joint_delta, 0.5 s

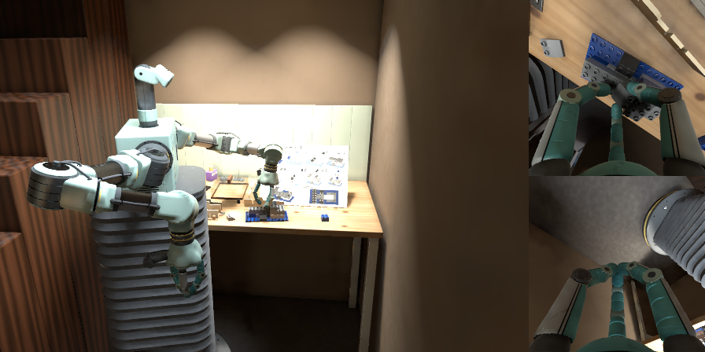R joints 67 124 -82 134 -114 86 84, 149 -518 170, 1 -1 -100, 14 99 0, 0, tips 0 -7 146, 7 5 146, -6 5 146. L joints 62 43 -68 98 -139 121 60, 455 231 71, -19 -8 -98, 62 76 -19, 30, tips 0 25 147, 16 -9 145, -22 -13 146. Torso joints 410. Base. Camera 226 -1427 810, 13 93 -34, 99 -14 -1

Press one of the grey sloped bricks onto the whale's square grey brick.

Rt500503499i496499498m504497498 L500501500496501498496485t500496498i500500500m503506498 B500500500
